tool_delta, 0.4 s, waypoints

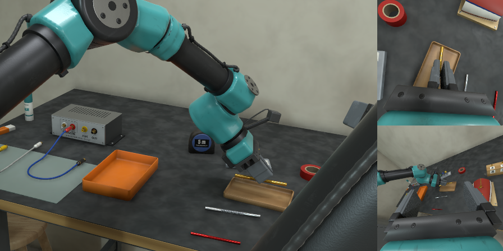R 308 240 636, -11 18 98, 93 37 4, 94. L 202 481 934, 68 73 -9, -13 0 -99, 7. Camera 1343, 2 37 93, 100 -7 0

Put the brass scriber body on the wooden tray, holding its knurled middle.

L489500513500500500493
